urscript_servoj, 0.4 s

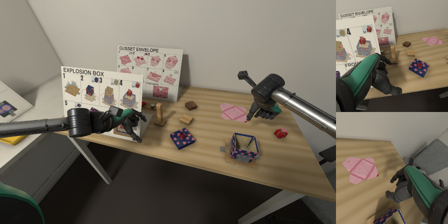R joints 69 35 -66 85 32 -91 96, 621 -207 112, 9 12 -99, 63 -78 -3, 16, tips 15 25 124, 15 68 125, 6 43 74, -10 40 66, -21 39 60. L joints 0 94 -18 134 35 -29 94, 436 223 123, 15 -49 -86, -98 -17 -8, 56, tips 15 2 124, 15 -95 125, 6 -44 74, -10 -41 66, -21 -39 60. Torso joints 266. Base. Camera 129 23 526, 71 21 -67, 26 -97 -3
servoj([1.2127, 0.6137, -1.1478, 1.4872, 0.5622, -1.5936, 1.6766]) # right
rq_move(212) # right
set_thumb([0.015, 0.025, 0.124]) # right
set_index([0.015, 0.068, 0.125]) # right
set_middle([0.006, 0.043, 0.074]) # right
set_ring([-0.010, 0.040, 0.066]) # right
set_little([-0.021, 0.039, 0.060]) # right
servoj([0.0005, 1.6343, -0.3177, 2.3356, 0.6054, -0.5002, 1.6475]) # left
rq_move(107) # left
set_thumb([0.015, 0.002, 0.124]) # left
set_index([0.015, -0.095, 0.125]) # left
set_middle([0.006, -0.044, 0.074]) # left
set_ring([-0.010, -0.041, 0.066]) # left
set_little([-0.021, -0.039, 0.060]) # left
set_torso([0.266])
set_base([0.000, 0.000, 0.0000])

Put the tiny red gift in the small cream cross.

servoj([1.2560, 0.6474, -1.1739, 1.2567, 0.5490, -1.6265, 1.5973]) # right
set_index([0.015, 0.068, 0.126]) # right
set_middle([0.006, 0.044, 0.074]) # right
set_thumb([0.015, 0.001, 0.124]) # left
set_index([0.015, -0.094, 0.125]) # left
set_middle([0.006, -0.044, 0.073]) # left
set_ring([-0.010, -0.041, 0.065]) # left
set_little([-0.021, -0.039, 0.059]) # left
set_base([0.000, 0.000, -0.0002])
